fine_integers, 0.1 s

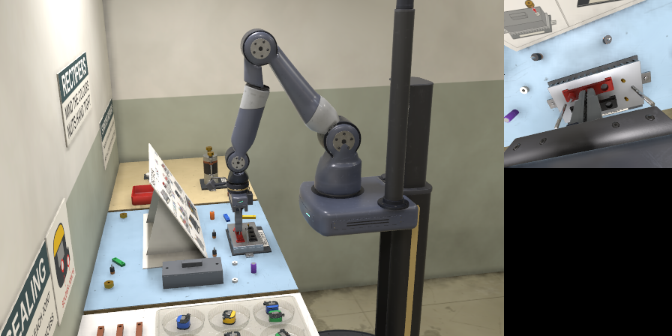R 374 -16 58, 1 0 -100, -1 -100 0, 2. Base. Camera 562 1568 771, -14 -94 -31, -99 15 -2
37407,-1609,5791,31367,-104,171,244,0,0,0

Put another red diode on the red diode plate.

37329,-1583,5701,31369,-87,95,31,-8,8,1
